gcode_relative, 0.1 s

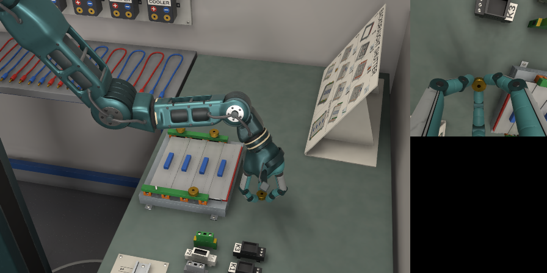R 559 -141 76, 1 0 -100, -74 67 0, 20, tips 0 -18 152, 16 10 152, -16 9 152. Base. Camera 329 -986 1022, 9 75 -66, 99 -15 -4

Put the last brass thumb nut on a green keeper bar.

G91 G1 X-16.5 Y6.4 Z6.7 A0.0 B-0.2 C1.5 S5.3
